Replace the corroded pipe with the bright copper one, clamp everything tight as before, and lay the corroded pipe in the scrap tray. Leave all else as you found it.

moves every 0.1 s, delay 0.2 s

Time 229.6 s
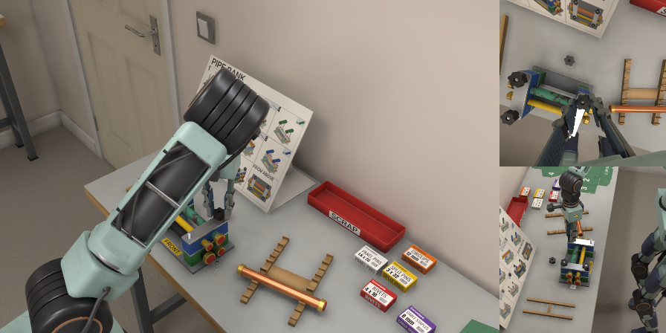C539 R484713472500600500599500483029e494597398

R500501500500500500500
hold
R500501500500500500510
R500501500500502500509
R500501500500508500500
R500500500500527500500
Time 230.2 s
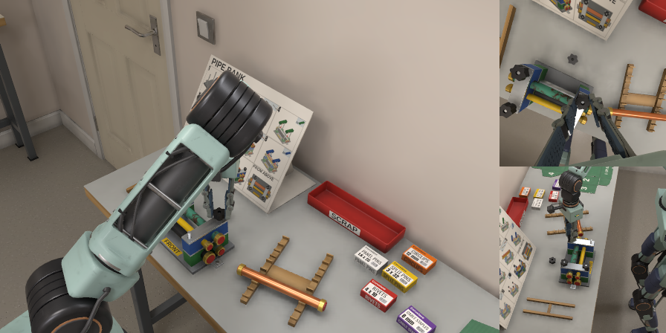C539 R484713472500600500599500487030e495598397

R500500500500547500500
R500499500499557500500
R499499500499558500500
R500500501500559500500
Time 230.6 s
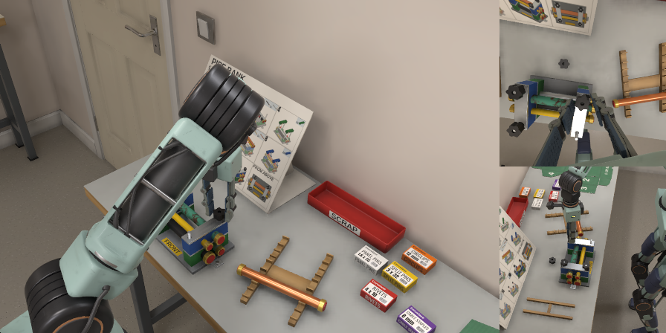C539 R484713472500600500586500449038e491595399

R500500500500559499500
R500500500499558500500
R500500500499558500500
R500500500500558499500
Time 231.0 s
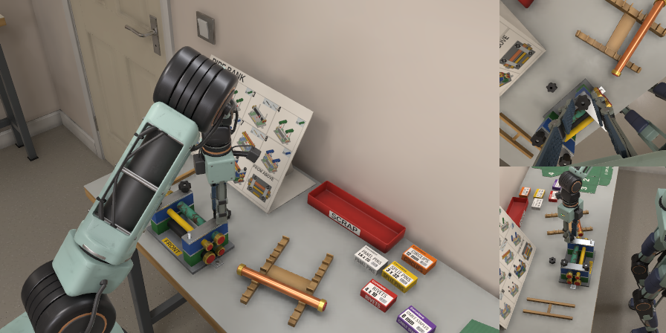C539 R484713472500600500526500403038e482590402

R500499500500559499500
R500499500500559500500
R500500500500558500500
R500500500499558500500e487497506
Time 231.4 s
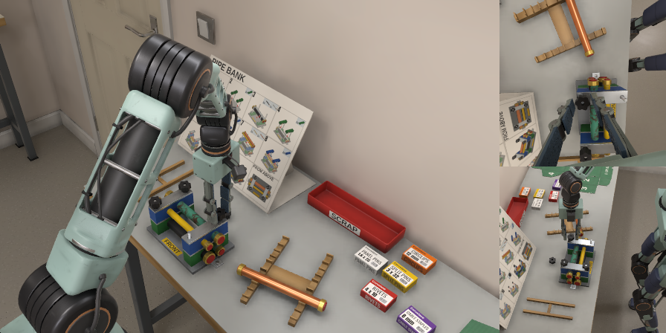C539 R484713472500600500432500426038e474587405

R500500500499558500500
R500500500500559500500
R500500500500558500500
R500500500499558500500
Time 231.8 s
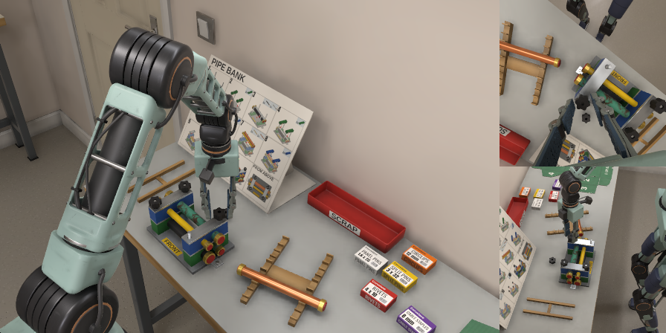C539 R484713472500600500400500506038e468585408

R500500500499558500500
R500500500500559499500
R500500499500558499500
R500500500499559500500
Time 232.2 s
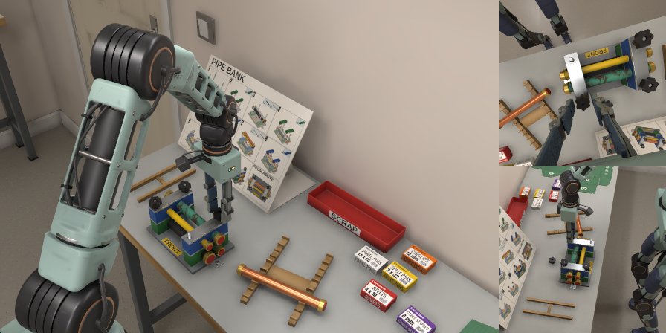C539 R484713472499600500442500581038e461585411

R500500500499559500500
R500500500500559499500
R499500500500558499500
R500500500500558500500
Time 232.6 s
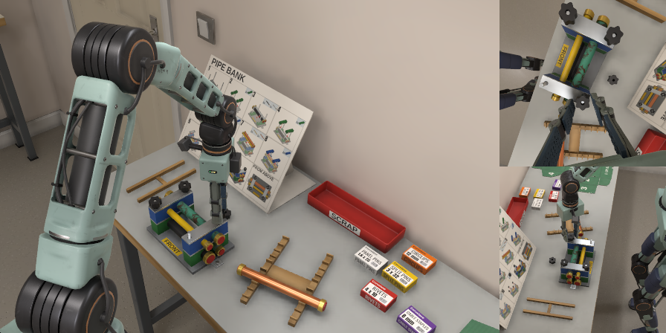C539 R485713472500600500527500596038e454585414

R500500500500558500500
R500500500499559500500
R500500500499554500500
R500500500500534499500
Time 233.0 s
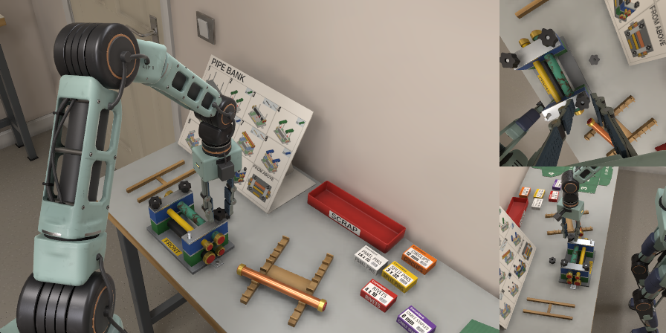C539 R484713472500600500592500540038e447586417

R500500500500511499500
hold
hold
R500500500500498500462
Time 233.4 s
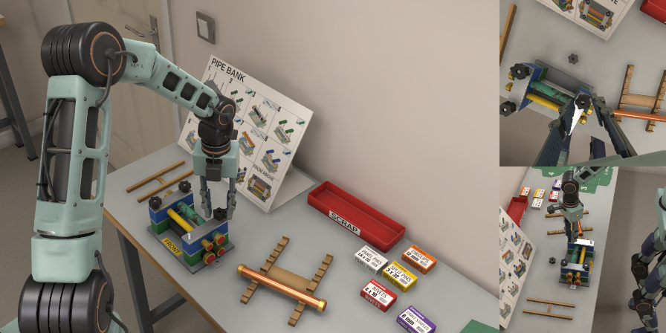C539 R484712472500600500599500489038e442587419

R500500500500492500500
R500500500500473500500
R500500500500452501500
R500500500500443501500
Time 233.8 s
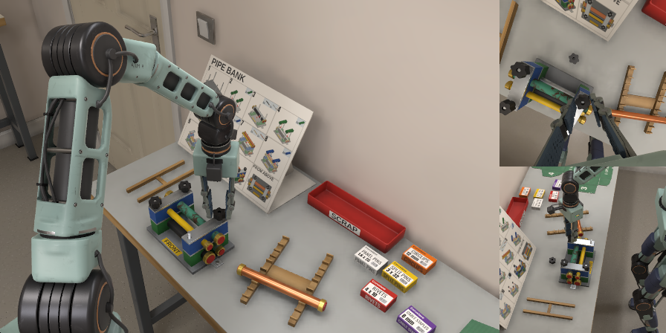C539 R484713472500600500600500491032e443587419

R500500500501442501500
R500500500501442501500
R500500500500441501500
R499500500500441500500
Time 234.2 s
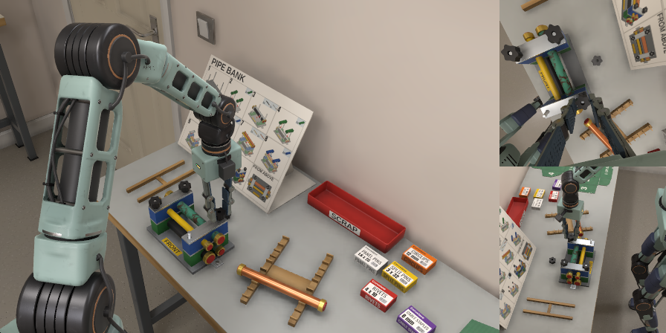C539 R484713472500600500575500566029e449585416

R499500500501442501500
R499500500500441501500
R499500500500442501500e519500492
R499500499500442501500
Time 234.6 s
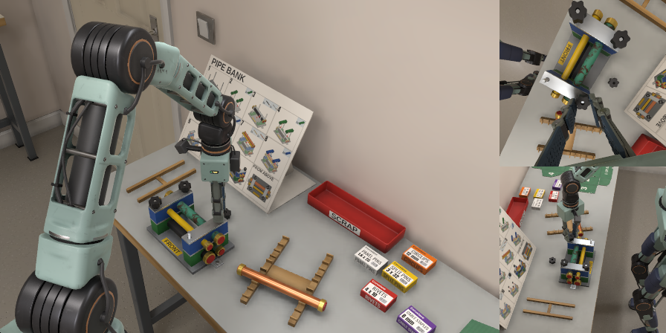C539 R485713472500600500494500600029e456585413

R500500499500441501500
R500500499500442501500
R500500499500442501500
R500500499500441501500
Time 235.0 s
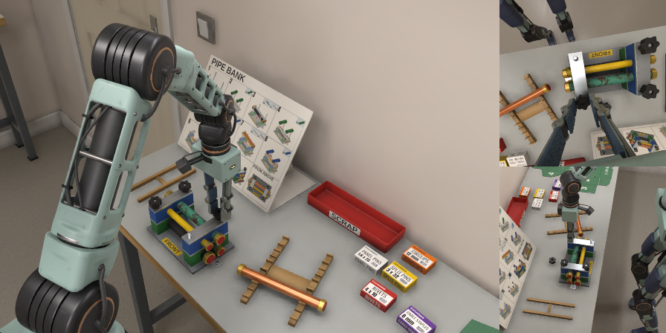C539 R484713472501600500426501567029e463585410

R500500499500442501500
R500500499500442501500
R500500499500441501500
R500500499500441501500
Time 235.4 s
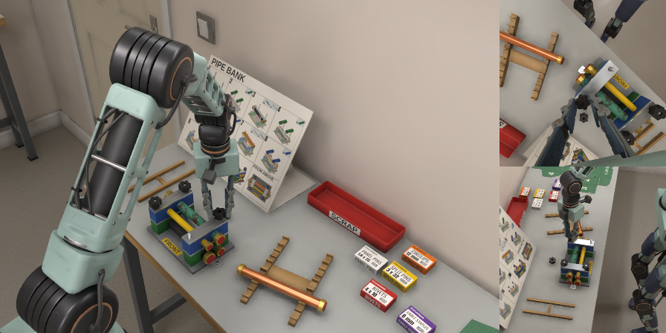C539 R484713472501600500403501475029e469585407

R500500500499442501500
R500500500499441501500
R500500500500441501500
R500500500500442500500
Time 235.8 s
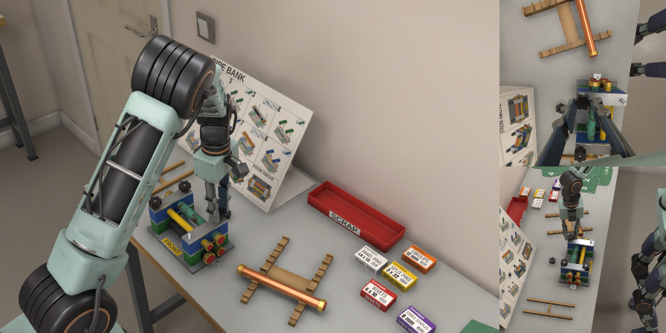C539 R484713472500600500459501409029e477588404

R500499500500442500500
R500499500500442500500
R500498500500441500500
R500498500500441501500e523514491
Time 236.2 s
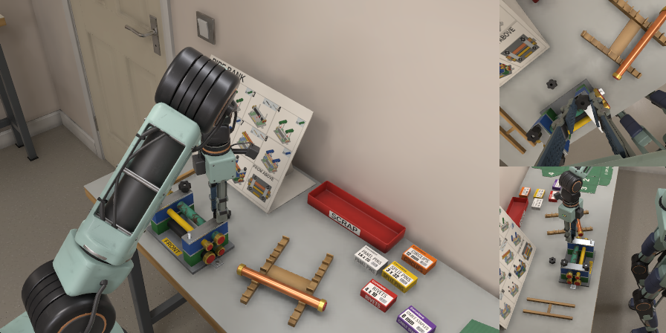C539 R484713472500600500545500411029e485591401

R500497500500446501500
R500497500501466500500
R500500500500488500500
hold
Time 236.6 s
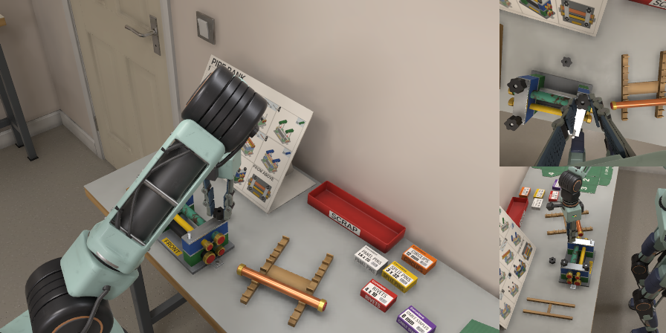C539 R484712472500600500597500477029e494597398

hold
R501488500500507500500
R502477502500516500500
R507478508500531500500
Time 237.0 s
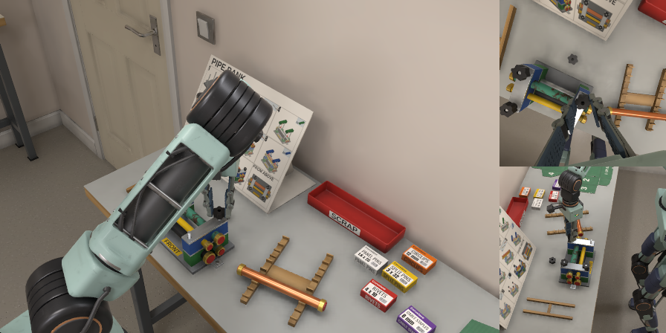C539 R484712472500600500599500487029e495597397

R512485513500544500500
R517492519500550500500
R520497523500550500500
R522499525500550499500
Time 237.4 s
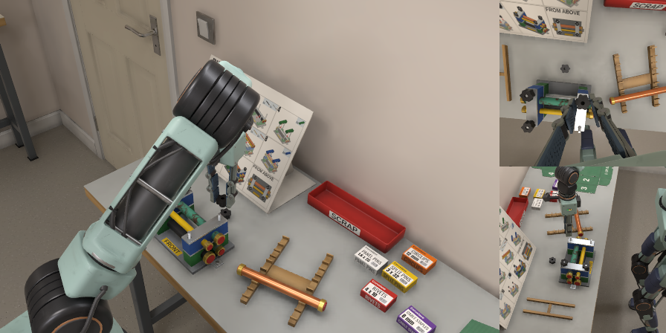C539 R487704474500600500589500454029e490593397

R523501525500551499500
R521503523500551499500
R518507520500551499500
R514513516500550499500
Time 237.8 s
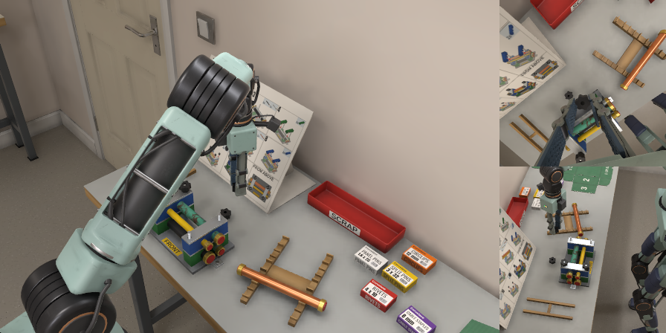C539 R497703486500600500522500402029e487596407

R510520511501550499500
R505527506501551499500e497510513
R501531502500551500500e497511513
R500533500500551500500
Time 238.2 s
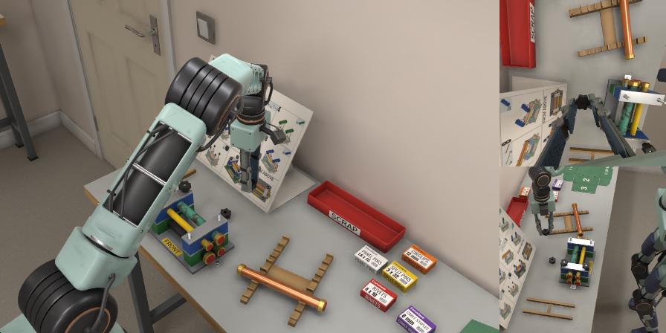C539 R503708493500600500447500415029e484602416

R500534499500551500500
R500534499500551500500
R500533500500548500500
R500530500500536500500
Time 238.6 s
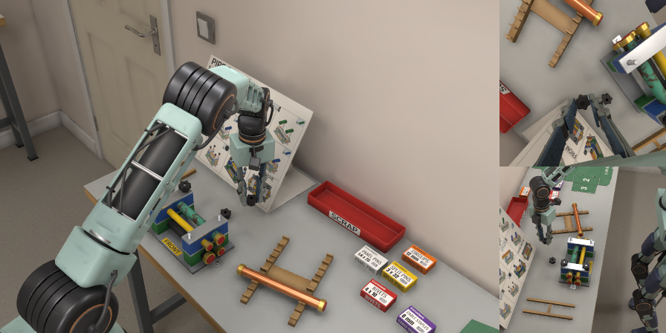C539 R504723493500600500403500477029e482607422

R500523500500521499500
R500512499500509500500
R500504499500502500500
hold
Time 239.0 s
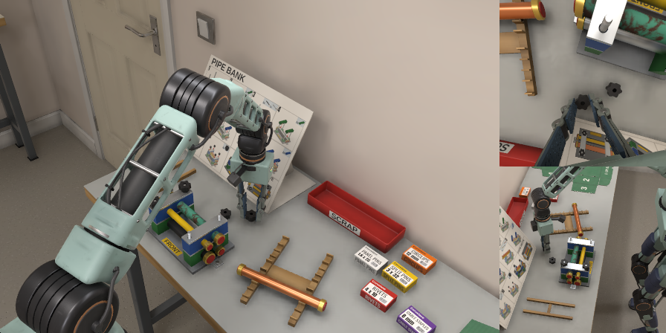C539 R504736493500600500405500531029e479612428

hold
R499500500500500500516
hold
R500500500
